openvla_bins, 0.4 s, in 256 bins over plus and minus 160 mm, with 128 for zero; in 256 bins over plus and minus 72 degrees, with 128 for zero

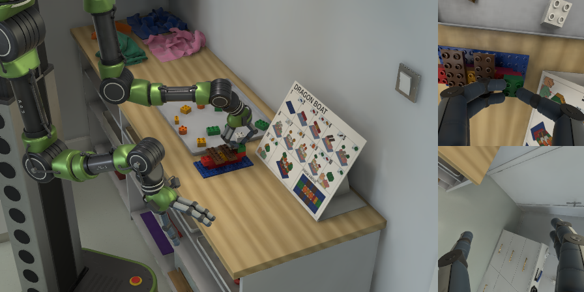R -72 219 1696, 68 72 11, 60 -47 -64, 126, tips 0 -75 146, 12 74 147, -12 74 147. L 72 -1 2288, 1 85 53, 91 -23 35, 15, tips 0 16 129, 12 -15 130, -12 -15 131. Base. Camera 2106, 0 -83 -56

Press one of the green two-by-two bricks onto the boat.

128 128 128 128 128 128 255 128 128 128 128 128 128 128 128 128 127 131 129 128 128 128 0 128 126 127 128 129 128 128 128 127 128 128 128
